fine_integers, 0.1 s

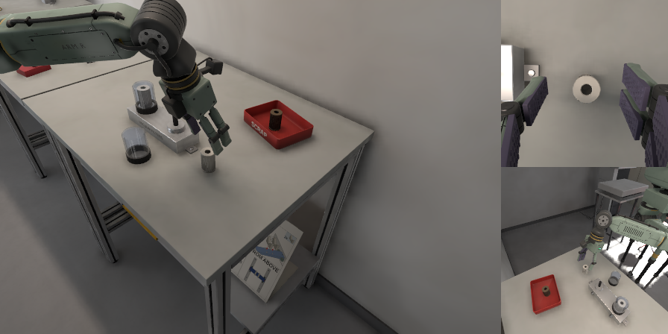R 716 198 941, 31 12 -94, 37 -93 0, 70. Base. Camera 534 -311 1326, 37 65 -66, 89 -46 5
71553,19750,94110,-29835,-5716,-5097,6967,0,0,0

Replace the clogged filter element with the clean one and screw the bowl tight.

71569,19527,92510,-29830,-5712,-5113,4571,-7,-20,-1
